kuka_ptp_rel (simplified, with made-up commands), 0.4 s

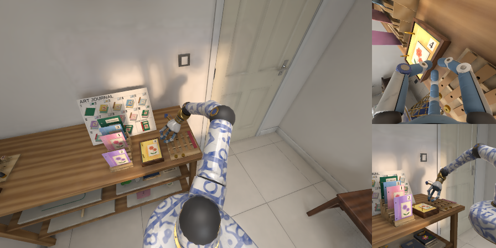R joints -117 -70 -135 74 -2 63 80, 551 -183 886, 17 66 -73, -36 -65 -67, 16, tips 0 -12 145, 16 8 147, -14 10 147. Torso joints 573. Base. Camera 2 98 1601, 55 -46 -70, -65 -76 0

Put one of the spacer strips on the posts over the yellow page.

PTP_REL {A1 -3.39, A2 9.83, A3 -0.86, A4 11.37, A5 -21.74, A6 -9.63, A7 18.89}
GRIP(17.3)
SET_thumb({thumb_x 0.0, thumb_y -1.1, thumb_z 1.0})
SET_torso({t1 0.8})
